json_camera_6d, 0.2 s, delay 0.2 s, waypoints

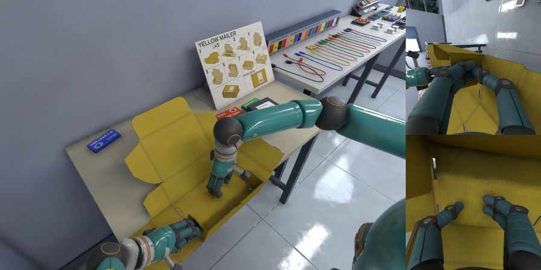R 60 161 742, -1 73 69, -61 54 -58, 35, tips 0 -27 145, 12 25 146, -12 25 146. L -25 255 610, 65 7 76, -45 84 31, 0, tips 0 5 144, 12 -3 146, -12 -2 146. Base. Camera 1444, 0 -73 -68
{"right": {"position": [0.060, 0.161, 0.742], "rotation": [0.792, 0.423, -0.441, -0.611, 0.542, -0.578], "gripper": 0.035, "thumb": [0.000, -0.027, 0.145], "index": [0.012, 0.025, 0.146], "middle": [-0.012, 0.025, 0.146]}, "left": {"position": [-0.025, 0.255, 0.610], "rotation": [0.615, 0.538, -0.577, -0.449, 0.840, 0.305], "gripper": 0.000, "thumb": [0.000, 0.005, 0.144], "index": [0.012, -0.003, 0.146], "middle": [-0.012, -0.002, 0.146]}, "base": [0.000, 0.000, 0.000]}

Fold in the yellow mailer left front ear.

{"right": {"position": [0.061, 0.166, 0.748], "rotation": [0.790, 0.421, -0.445, -0.613, 0.544, -0.573], "gripper": 0.041, "thumb": [0.000, -0.027, 0.146], "index": [0.012, 0.030, 0.148], "middle": [-0.012, 0.030, 0.148]}, "left": {"position": [0.024, 0.245, 0.638], "rotation": [0.664, 0.514, -0.543, -0.428, 0.857, 0.288], "gripper": 0.000, "thumb": [0.000, 0.005, 0.144], "index": [0.012, -0.003, 0.146], "middle": [-0.012, -0.002, 0.146]}, "base": [0.000, 0.000, -0.001]}
